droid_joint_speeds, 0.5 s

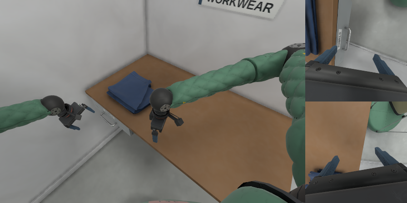R joints 83 44 -106 138 -110 80 37, 468 -105 932, 0 -1 -100, -86 51 0, 110. L joints 66 67 -92 121 66 -53 -82, 640 283 863, 24 -29 -93, -59 71 -38, 110. Torso joints 756. Base. Head -10 48. Camera 140 -12 1513, 65 -12 -75, -17 -98 0

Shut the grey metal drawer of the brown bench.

done
